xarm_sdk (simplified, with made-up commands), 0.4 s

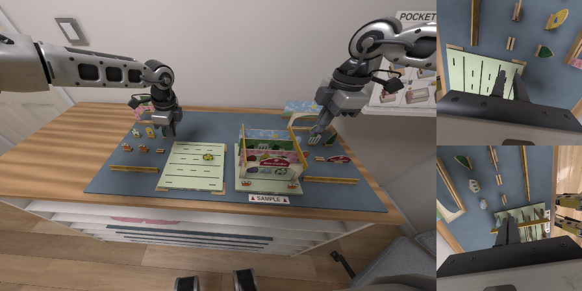R 421 -331 1035, 0 0 -100, -99 16 0, 2. L 522 119 950, 1 6 -100, 99 -16 0, 18. Base. Head -6 46. Camera 120 -8 1300, 69 -7 -72, -10 -100 0
right.set_servo_cartesian([420.9, -330.5, 1034.7, 179.9, -0.1, -99.3])
right.set_gripper_position(14)
left.set_servo_cartesian([521.7, 118.9, 950.3, -179.8, -3.6, 80.6])
left.set_gripper_position(137)
base.move(0.0, 0.0, 0.0)
head.move(-5.6, 45.9)

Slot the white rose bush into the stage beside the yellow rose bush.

right.set_servo_cartesian([420.3, -232.8, 1048.9, 179.8, 0.1, -99.4])
right.set_gripper_position(0)
left.set_servo_cartesian([573.1, 206.5, 950.5, -179.8, -6.9, 80.6])
